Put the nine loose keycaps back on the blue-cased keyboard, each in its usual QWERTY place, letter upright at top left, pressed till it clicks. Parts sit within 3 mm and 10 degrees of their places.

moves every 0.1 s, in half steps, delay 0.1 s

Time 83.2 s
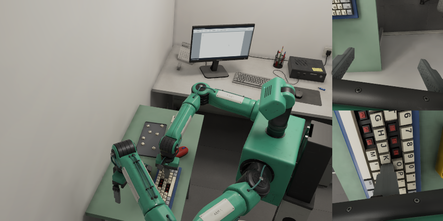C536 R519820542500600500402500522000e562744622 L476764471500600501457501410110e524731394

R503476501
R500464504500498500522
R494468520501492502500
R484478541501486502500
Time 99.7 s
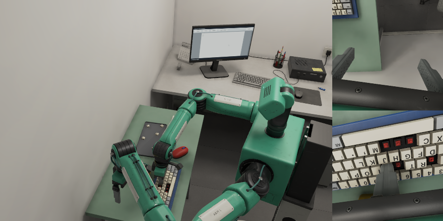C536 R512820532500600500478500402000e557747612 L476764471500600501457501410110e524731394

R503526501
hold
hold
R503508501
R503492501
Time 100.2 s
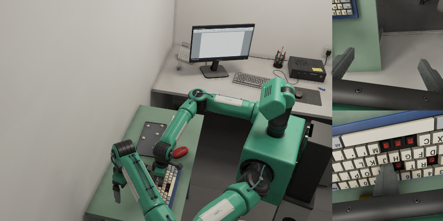C536 R512820532500600500478500402000e557748612 L476764471500600501457501410110e524731394

R503476501
R503464505500502500522
R501468521501504502500
R498478541501508502500
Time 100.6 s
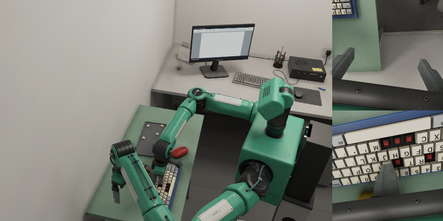C536 R511817532501600500478500403000e557745612 L475764471500600501457501410110e524731394

R492488571498514501500e519490544
R486494596498520501500e529490559 Le499492503
R484498614500524500500
R484500623500524500500
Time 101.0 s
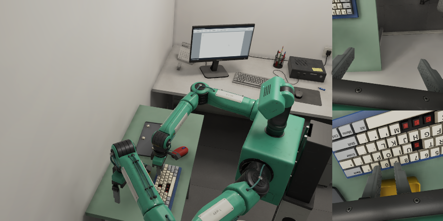C536 R509814546500600500468500405022e562742622 L475764471500600501457501410110e525730394

R481498627500526500500
R482502629502526499500
R481508627502526499500
R484516623500526500500
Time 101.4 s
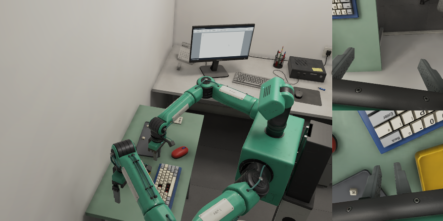C536 R505814572500600500451500413022e571742637 L475764471500600501457501410110e525730394

R487518611500524500500
R489518592500518500500
R490514562501512502500
R496510538503508501500
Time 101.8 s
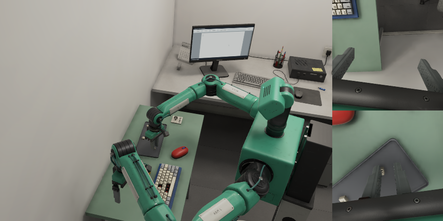C536 R501818596500600499437500422022e579745645 L475764471500600501457501410110e525730394

R500504518
R501500506500502500500
hold
hold
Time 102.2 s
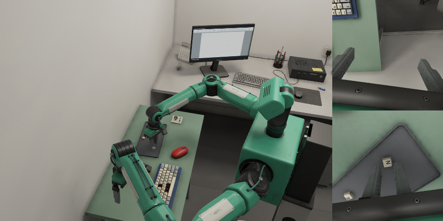C536 R500819601500600500434500425022e580746646 L475764471500600501457501410110e525730394

R504514500
R504530500
R503532501
R503522501
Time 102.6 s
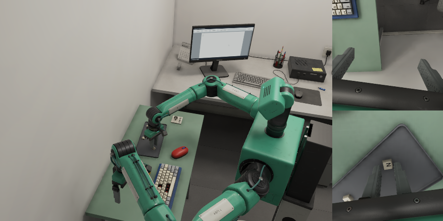C536 R500822601500600500434500425022e580748646 L475764471500600501457501410110e525730394

R503514501
R503508501500500500478
hold
hold
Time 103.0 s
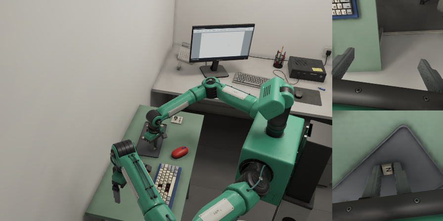C536 R500826601500600500434500425022e580750646 L475764471500600501457501410110e525730394

hold
R503500501
R503492501
R503478501
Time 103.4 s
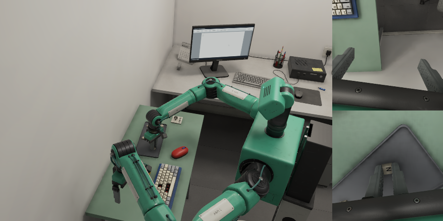C536 R500826601500600500434500425015e580749646 L475764471500600501457501410110e525730394

R505462496500502500500
R508452485500508500500e497470499
R513452463500516500500
R519458438500526500500
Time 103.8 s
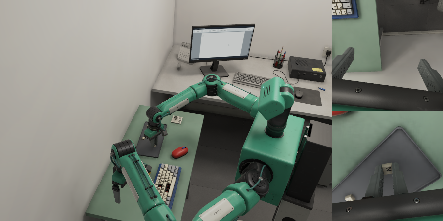C536 R501818599500600500431500428015e580745646 L475764471500600501457501410110e525731394

R526474412500536500500
R532488391500546500500
R536496381500550500500
R537496378500552500500
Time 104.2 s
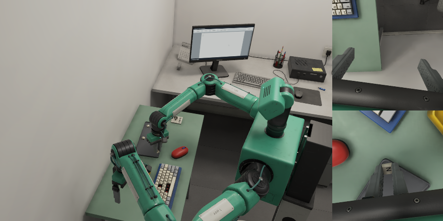C536 R507814579500600501413501450015e576742642 L475764471500600501457501410110e525731394

R537498378498552501500
R537498378498552501500
R538500380500552500500
R536502381499552498500e455502424
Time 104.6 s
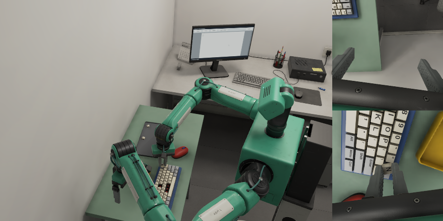C536 R514814553500600501401500485015e567741631 L475764471500600501457501410110e525731394

R531504394497546499500e463502431 Le494508505
R527506414498538501500
R521506441500528500500
R512498465500516500500
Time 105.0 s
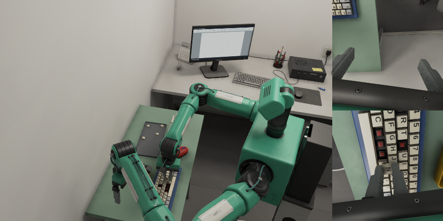C536 R520816532500600500401500517015e559742616 L475764471500600501457501410110e524732394

R508500485498508501500
hold
hold
hold
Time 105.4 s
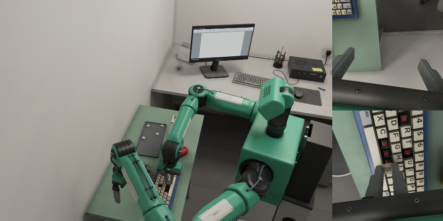C536 R521816529500600500402500522015e558742613 L475764471500600501457501410110e524732394

R501504502
R501510502
R501514502
R501514502
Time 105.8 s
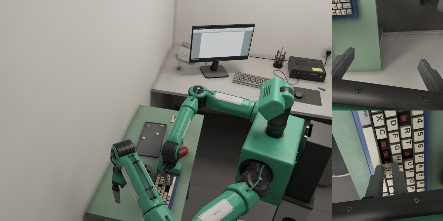C536 R521817529500600500402500522015e558742613 L475764471500600501457501410110e524732394

R501510502
R503506501500500500510
R503502501500500500506
hold
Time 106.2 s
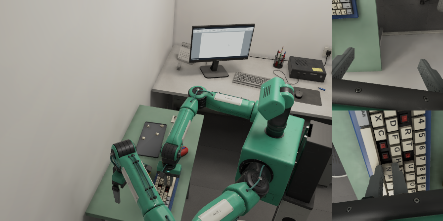C536 R521820529500600500402500522015e558744613 L475764471500600501457501410110e524732394

hold
hold
hold
hold
R503494501
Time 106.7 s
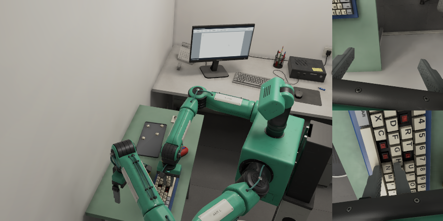C536 R521820529500600500402500522021e558744613 L475764471500600501457501410110e524732394

R503492501500500500479
hold
R503496501
hold
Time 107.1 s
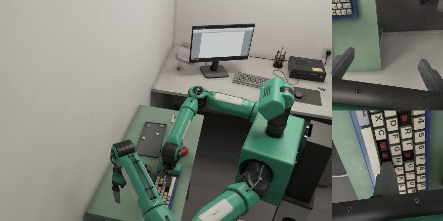C536 R521819529500600500402500522000e558744613 L475764471500600501457501410110e524732394

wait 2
R503504501
R503510501
R503514501
R503516501
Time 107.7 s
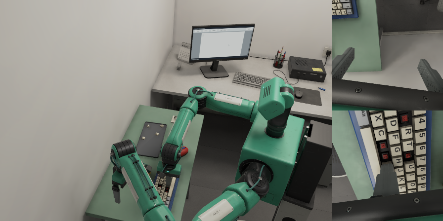C536 R521820529500600500402500522000e558744613 L475764471500600501457501410110e524732394

R503520501
R503526501
hold
R503526501
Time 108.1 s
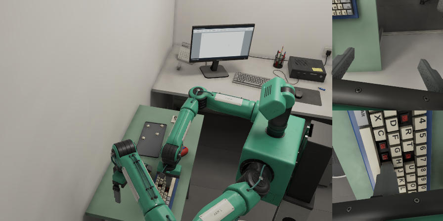C536 R521821529500600500402500522000e558745612 L476764471500600501457501410110e524731394

hold
hold
R503508501
R503492501
R503476501
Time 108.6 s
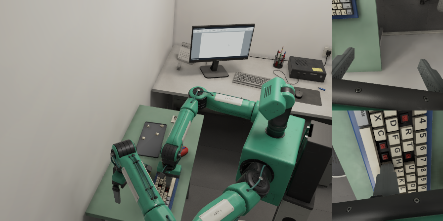C536 R521820529501600500402501522000e558745612 L475764471500600501457501410110e524732394

R503464505501500502522
R502468523501502502500
R497478544
R490488576500506500500
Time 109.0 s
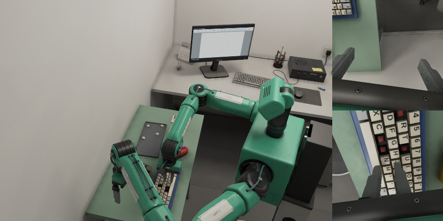C536 R520815532500600500403500523022e558742614 L475764471500600501457501410110e524732394

R485494603500508500500
R484498623500510500500
R484498632500510500500
R482500637500510500500
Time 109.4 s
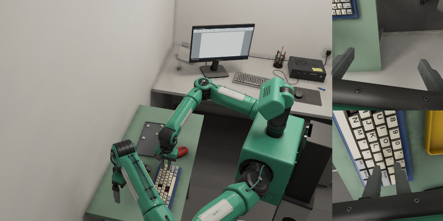C536 R517814554500600500404500528022e566740629 L475764471500600501457501410110e524732394

R482500637500510500500
R482500637500510500500e554498561
R482498637500512500500e553498554
R482500637501512502500e546500544
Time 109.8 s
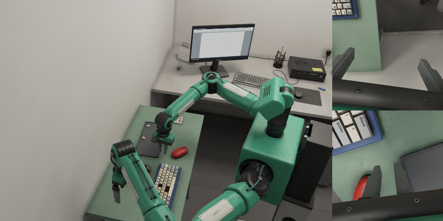C536 R512814583500600499407500536022e578740644 L475764471500600501457501410110e524732394

R482504637503510501500
R482508637502510499500
R483514635500510500500
R484516619500510500500
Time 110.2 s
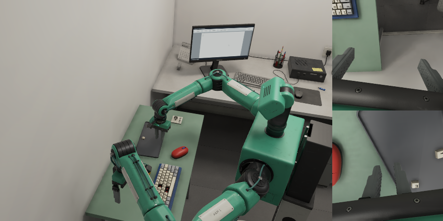C536 R508815612501600500410501543022e589741654 L475764471500600501457501410110e524732394

R488518599501508502500
R493516568
R496510542503504501500
R498502519
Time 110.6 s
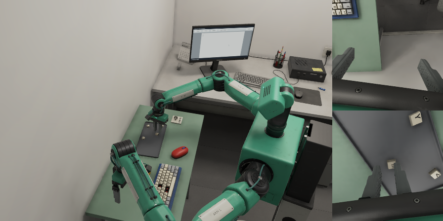C536 R505819631500600500412500547022e593744657 L475764471500600501457501410110e524732394

R500500504500500500500
hold
hold
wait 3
R504498498
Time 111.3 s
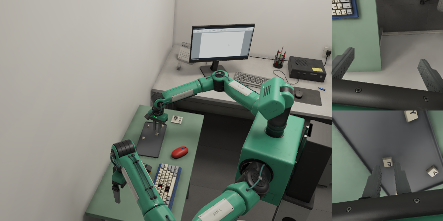C536 R504819632500600500412500548022e593745657 L475764471500600501457501410110e524732394

hold
hold
hold
R503514501
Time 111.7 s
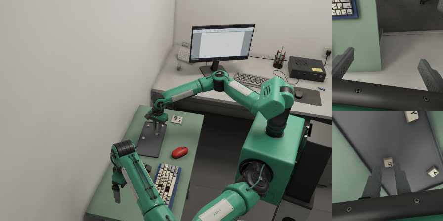C536 R504819632500600500412500548022e593745657 L475764471500600501457501410110e524732394

R503530501
R503532501
R501522502
R501514502
